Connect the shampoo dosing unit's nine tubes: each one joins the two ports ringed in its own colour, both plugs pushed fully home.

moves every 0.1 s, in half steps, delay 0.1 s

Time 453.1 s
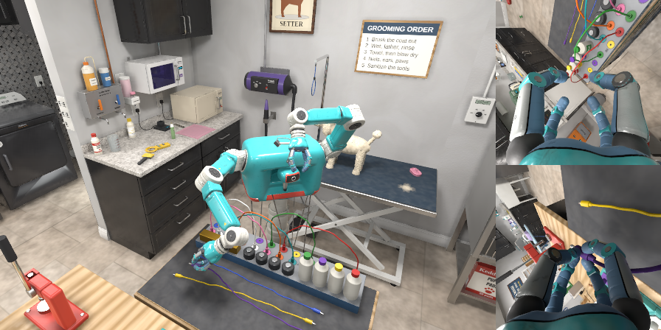C529 R451719450421561496527530409007t500495622i516500623m500515623r494500623e462664513 L551651507500580440430542557045t500529623i529500623m500471623r472500623e618618566

R569422464475468524500
R568422470475468524500e537460505
R564424475475468524500e537460505
R562426479475468524500
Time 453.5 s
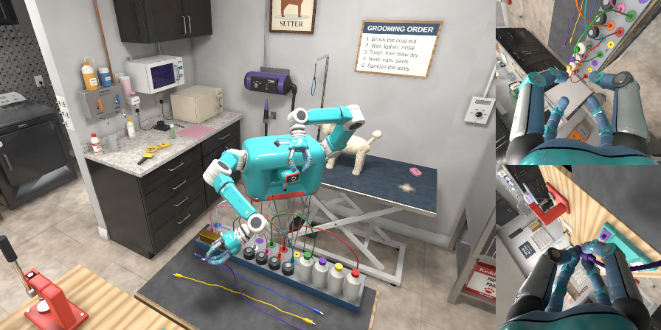C529 R467701441416542466545519413007t500495622i516500623m500515623r494500623e470655514 L551652507500580440430542557045t500529623i529500623m500471623r472500623e618618566

R560428482475468524500
R559430484475470524500
R559430486475470524500
R557432490476468525500
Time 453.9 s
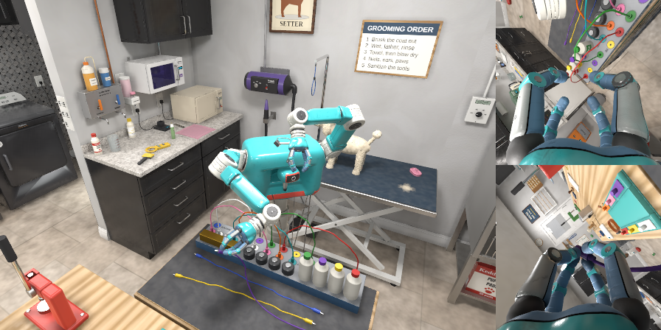C529 R480685436421518441562513422007t500495622i516500623m500515623r494500623e475649516 L551651507500580440430542557045t500528623i529500623m500471623r472500623e618618566

R558432492475468524500i486499493m501487494
R555434493475470524500i486499493m501487494e520472513
R558434492475468524500i486499493m501487494
R559432494475468524500i486499493
